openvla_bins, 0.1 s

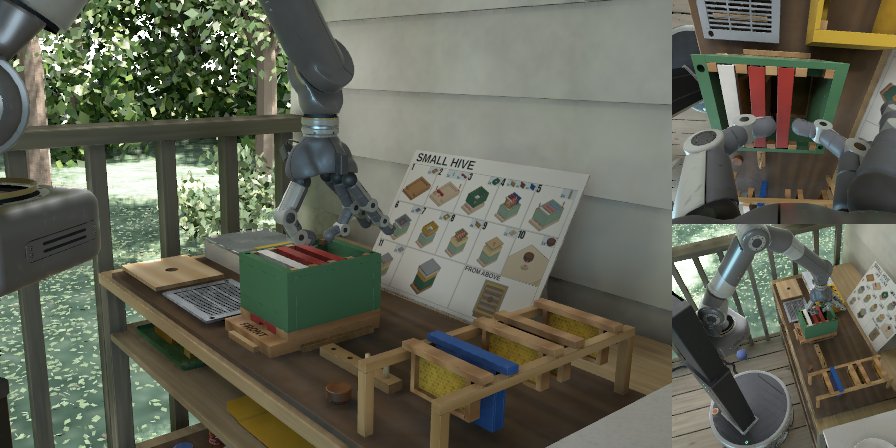R -27 28 1142, -1 97 24, 80 -13 59, 19, tips 0 -22 158, 30 123 158, 0 20 160, -30 124 158. Base. Camera 445, 0 -97 -23

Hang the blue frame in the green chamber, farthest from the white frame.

132 123 120 128 128 128 32 128 128 128 128 128 128 128 128 128 128 128 128 128 128 128
